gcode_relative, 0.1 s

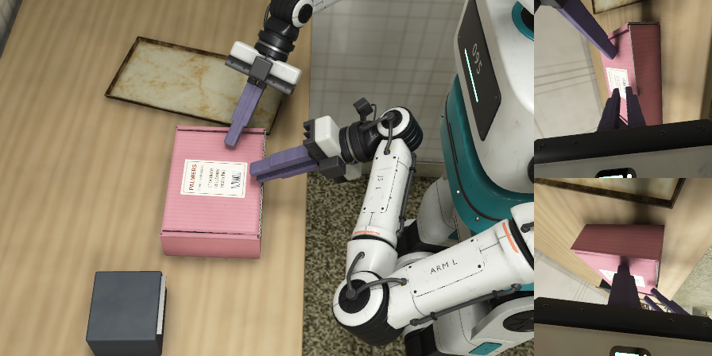R 500 -110 88, 42 62 -66, -89 40 -20, 0. L 448 -25 101, 86 -5 -50, -50 2 -87, 12. Base. Camera 443 661 1094, -1 -56 -83, -100 1 0

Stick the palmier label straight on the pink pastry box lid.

T2 G91 G1 X0.1 Y0.0 Z0.3
